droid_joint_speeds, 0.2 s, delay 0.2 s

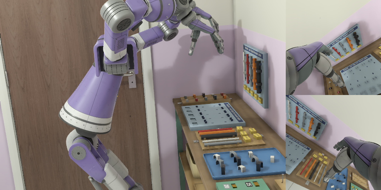R joints 24 128 28 123 108 -62 49, 422 -238 358, 0 0 -100, 100 0 0, 96, tips 15 -12 123, 21 106 124, 4 106 125, -13 107 122. L joints 123 35 -53 107 72 -115 61, 483 117 386, 0 0 -100, -100 0 0, 96, tips 15 12 123, 21 -106 124, 4 -106 125, -13 -107 122. Torso joints 443. Base. Camera 135 -1911 626, 1 97 -25, 100 -3 -8

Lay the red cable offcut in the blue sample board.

[0.01, -0.01, -0.01, 0.00, 0.00, -0.01, -0.01, 0.00, 0.000, 0.000, 0.000, 0.000, 0.000, 0.000, 0.000, 0.000, 0.000, 0.000, 0.000, 0.000, 0.01, -0.01, 0.00, 0.00, 0.00, -0.01, 0.01, 0.00, 0.000, 0.000, 0.000, 0.000, 0.000, 0.000, 0.000, 0.000, 0.000, 0.000, 0.000, 0.000, 0.000, -0.008, -0.057, 0.00]
